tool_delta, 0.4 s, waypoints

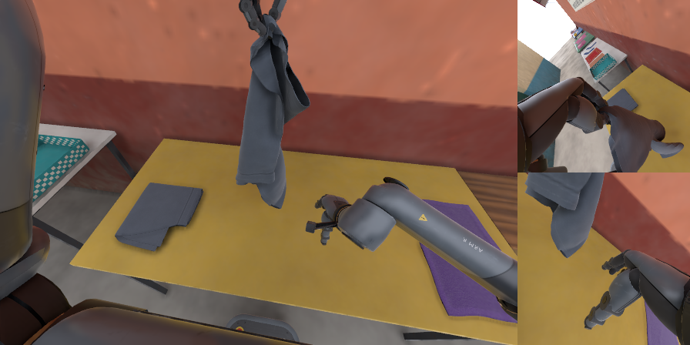R 189 521 265, -1 100 0, 14 0 99, 96, tips 17 -10 123, 29 102 125, 6 104 125, -18 104 121. L 16 86 442, 0 100 -1, 98 0 -20, 0, tips 16 -43 122, 24 -58 125, 6 -57 124, -13 -51 121. Base. Head 9 49. Camera 962, 0 75 66, 100 0 0

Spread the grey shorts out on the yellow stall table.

R508506492500508499499t500501500i500500500m500498500r500498500 L499500499500500505500t505477489i498519491m500508496r500500500 B500500500 E500500
